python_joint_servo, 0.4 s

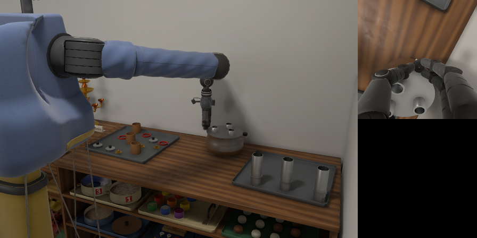R joints 80 35 -90 66 -81 -6 102, 929 -334 135, 2 0 -100, 95 31 2, 13, tips 0 -17 176, 15 17 178, -15 20 178. Torso joints 816. Base. Camera -838 -1066 823, 84 43 -32, 46 -89 -1
arm.servo_j([1.404, 0.614, -1.567, 1.159, -1.413, -0.097, 1.788])
arm.gripper.move(0.013)
arm.move_thumb(0.000, -0.017, 0.176)
arm.move_index(0.015, 0.017, 0.178)
arm.move_middle(-0.015, 0.020, 0.178)
torso.move(0.816)
base.move(0.000, 0.000, 0.000)

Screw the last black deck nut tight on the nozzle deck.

arm.servo_j([1.366, 0.612, -1.483, 1.150, -1.457, -0.156, 2.515])
arm.gripper.move(0.000)
arm.move_thumb(0.000, -0.004, 0.170)
arm.move_index(0.015, 0.008, 0.174)
arm.move_middle(-0.015, 0.010, 0.175)
torso.move(0.814)
